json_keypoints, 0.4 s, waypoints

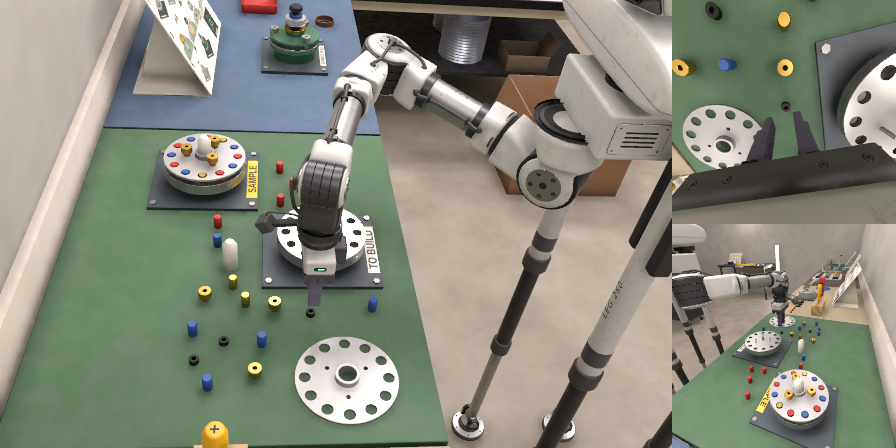R 659 139 923, 1 0 -100, 1 -100 0, 27. Base. Camera 743 895 1729, -11 -75 -65, -99 7 8
{"arm": {"points": [658.0, 139.0, 1043.0, 658.5, 162.5, 923.1, 658.9, 115.9, 923.0]}, "base": [0.0, 0.0, 0.000]}

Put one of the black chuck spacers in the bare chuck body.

{"arm": {"points": [658.3, 135.1, 994.4, 659.1, 158.9, 874.5, 659.5, 112.2, 874.3]}, "base": [-0.2, -0.1, 0.000]}
